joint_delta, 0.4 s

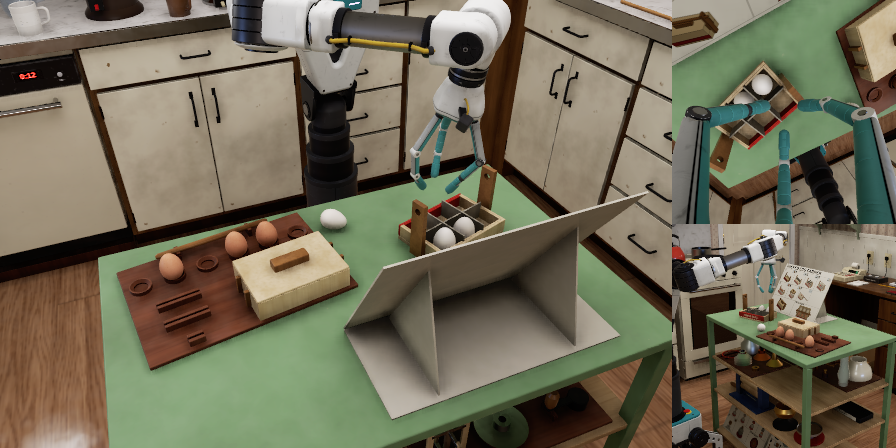R joints 115 20 -104 63 -72 100 12, 631 -84 166, -13 -10 -99, -87 -47 16, 41, tips 0 -27 199, 23 13 200, -23 14 199. Torso joints 253. Base. Camera 1342 -627 737, -72 34 -60, 45 89 -3

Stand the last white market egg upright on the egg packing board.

R561501410579537566661501i500500500m500500500 B500500500
